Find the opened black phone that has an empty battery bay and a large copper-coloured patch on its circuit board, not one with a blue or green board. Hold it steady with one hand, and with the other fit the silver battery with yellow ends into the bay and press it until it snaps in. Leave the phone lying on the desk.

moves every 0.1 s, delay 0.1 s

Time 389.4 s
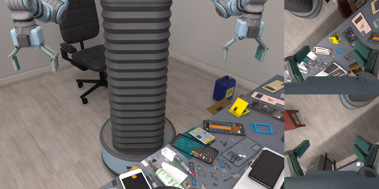C532 R409590438500600500600500502120e413552494 L595588455500600500600500502120e593551512

hold
L499499498498503500500
L497498494495509500500
L493495487493519499500
L488493479493529498500
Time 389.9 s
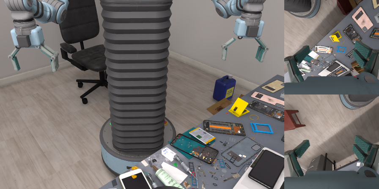C532 R409590438500600500600500502120e413552494 L593587453500600494599499487120e592551512

L485491473494536496500
L483489469494542494500
L482489468494544493500
L482489468495544492500
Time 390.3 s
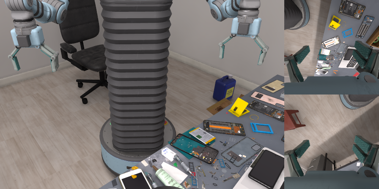C532 R409590438500600500600500502120e413552494 L588584441501599486579491439120e586552505

L483488469497544492500
L483488469499544492500
L483489470501542492500
L484490473504538493500
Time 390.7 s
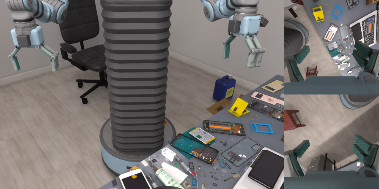C532 R409590438500600500600500502120e413552494 L579579426501599484516484403120e573548490

L487492479509531496500
L491494486513521499500
L495496493511511500500
hold
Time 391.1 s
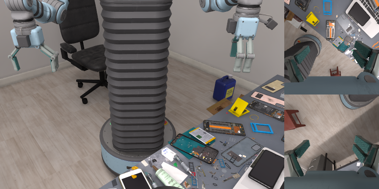C532 R408590438500600500600500502120e413552494 L575576420500600500482500402120e566535477

L500499501500500500500
hold
hold
hold
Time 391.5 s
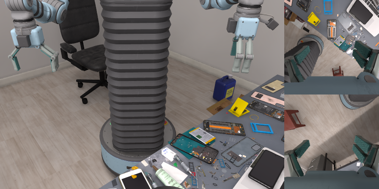C532 R409590438500600500600500502120e413552494 L575576420500600500482500402120e566535477

hold
R500503500e500503500 L500504500e500503500
R500509500e500509500 L500509500e500508500
R500515501e500516500 L500515500e500515499
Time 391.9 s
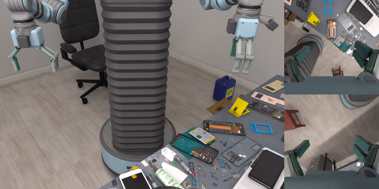C532 R409592438500600500600500502120e413553494 L575578420500600500482500402120e566537477

R500519501e500520500 L500519500e500520500
R500524500e500522501 L500523500e500522500
R500525500e501522501 L500524500e500522501
R500522500e500521500 L500522500e500521500
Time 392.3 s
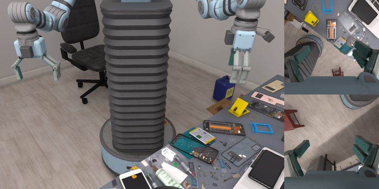C532 R409600438500600500600500502120e413560495 L575587420500600500482500402120e566543477

R500520500e500521500 L500520500e500521500
R500518500e500520500 L500519500e500520500
R500520500e500521500 L500521500e500521500
R500521500e500521500 L500521500e500521500
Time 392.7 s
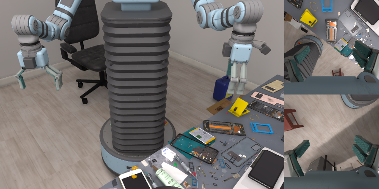C532 R409611438500600500600500502120e413571495 L575597420500600500482500402120e566555477

R500521500e500521500 L500521500e500521500
R500519500e500520500 L500518500e500520500
R500521500e500521500 L500521501e500521500
R500520500e500520500 L500520500e500520500
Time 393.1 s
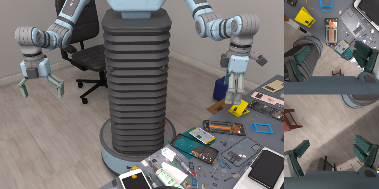C532 R409619438500600500600500502120e413578495 L575605420500600500482500402120e566562477

R500520501e500520500 L500520500e500520500
R500518500e500520500 L500518500e500519500
R500520500e500520500 L500520500e500520500
R500519500e500520500 L500520500e500520500
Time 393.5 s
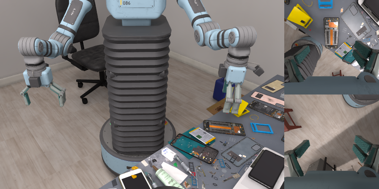C532 R409629438500600500600500502120e413589495 L575615420500600500482500402120e566573477

R500519500e500520500 L500519500e500520500
R500517500e499520499 L500517501e501520499
R500512500e499517499 L500512500e501517499
R500506501e499510499 L500506500e500509499
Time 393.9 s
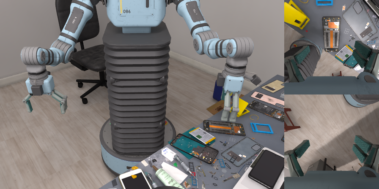C532 R409635438500600500600500502120e413596495 L575622420500600500482500402120e566579477

hold
R500500500
hold
hold
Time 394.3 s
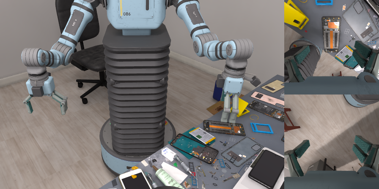C532 R409636438500600500600500502120e413598494 L575622420500600500482500402120e566581477

L500502500500500500462
L500506501
L499511501
L498520501
L498526501500501500500
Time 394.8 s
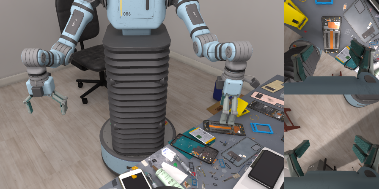C532 R409636438500600500600500502120e413598494 L575625420500600500482500402096e565582477

L498523500
L498515500
L499508501
hold
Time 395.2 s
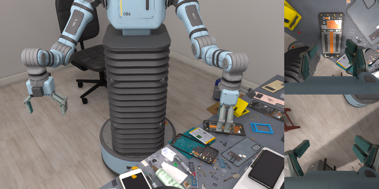C532 R409636438500600500600500502120e413598494 L574634420500600500481500402082e564585479

hold
hold
L500502499
L500503499
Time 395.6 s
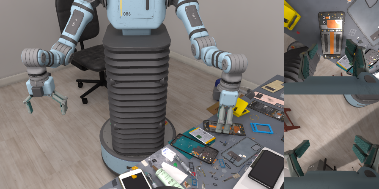C532 R409636438500600500600500502120e413598494 L574635420500600500481500402082e564585479

L500505500
L501507501
L501507500
L500504500
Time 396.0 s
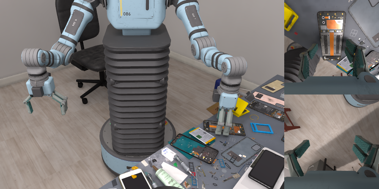C532 R409636438500600500600500502120e413598494 L574637420500600500481500402082e564586479

L500502500
hold
hold
L500500500500500500474
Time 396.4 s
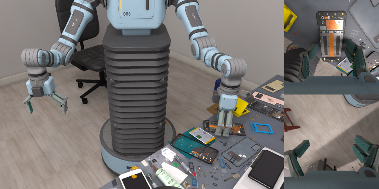C532 R409636438500600500600500502120e413598494 L574638420500600500481500402082e564586479

hold
hold
hold
hold
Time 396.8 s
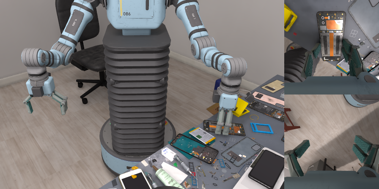C532 R408636438500600500600500502120e413598494 L574637420500600500481500402065e564585479

hold
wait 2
R505502499500503498460 L500499501
R512505498500508495460 L499495500500499500500
R521509498501514491460 L495489499500495500500
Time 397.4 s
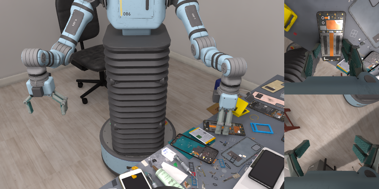C532 R409636438501600500600499500119e413598494 L574637420500600500481500402064e564586479

R530512498502519487460 L489485498500489500500
R535513498503523485460 L478487496501479500500
R537512499505525484467 L468490495501469500500
R538510499507526483500 L463494495500461500500
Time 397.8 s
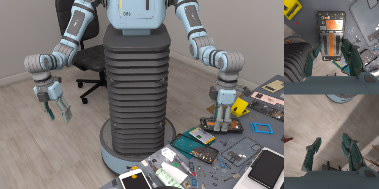C532 R421641437518598501595483474053e416600494 L569632419500600500499500400064e561585478

R538509499508526482500 L461496496500457500500
R537506500509525483500 L463497498500455501500
R536504500511525483500 L466497499500454501500
R535502500513525483500 L469498500500454500500
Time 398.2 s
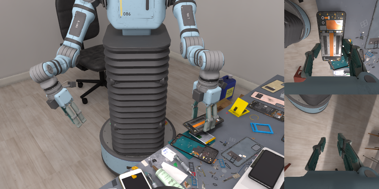C532 R437645436541591501572468438036e419602495 L553630417501600500558500419064e551584476

R533501500514524484500 L471497500500455500500
R532499500515523484500 L472497500500454501500
R531498500516523484500 L474497500500453501500
R530496500518522484500 L475498500500453500500
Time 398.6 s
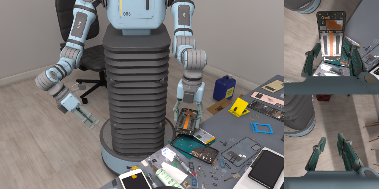C532 R453646436564577500533473409036e423604496 L539629417500600501599500483064e541583476

R528496500519521484500 L477498500500454500500
R527495499519521484500 L477498498499454500500
R526494499520520485500 L478498497499455500500
R524493499521518485500 L481498497500458501500
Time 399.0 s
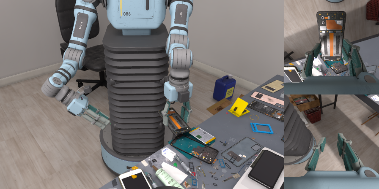C532 R465644436579561497499497400036e426605497 L529629416501600500587499550064e534580475

R523492498522517484500 L483499497500462501500
R521492498522517485500 L488499497499473500500
R519491498524516485500 L492499497499482500500
R517491497524515485500 L497499499500492501500
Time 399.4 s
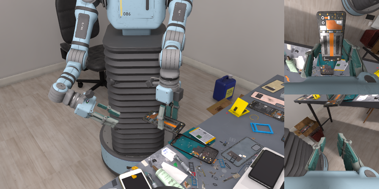C532 R475641435590544493477534409036e429607498 L522628415500600500552500585064e532577474

R517492496524514485500
R516492497524513485500 L500500500500499500500
R514491496524513485500
R512492496525512485500 L500499500
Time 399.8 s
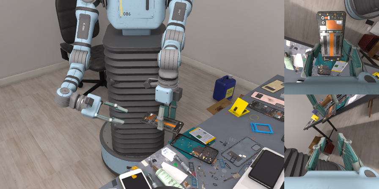C532 R482638434595529488472565430036e431607499 L521628415500600500548500588064e532577474

R511492495525511485500
R510493495525510485500
R509493495525509484500
R508494495524508485500
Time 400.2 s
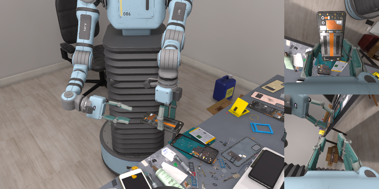C532 R487634431597513480480591465036e434608500 L521628415500600500548500588064e532577474

R506495495521507487500
R504497497515505490500
R502498498509503494500
R501498499504502497500
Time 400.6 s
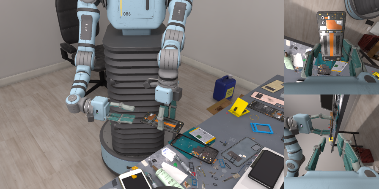C532 R489632429596501472499600498036e436609501 L522628415500600500548500588064e532577474

hold
R500500500500500500500
hold
hold
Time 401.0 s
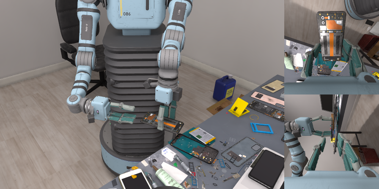C532 R490632429596500471500600500036e437609501 L522628415500600500548500588064e532577474

R505499499
R511499497
R519500494
R526500492
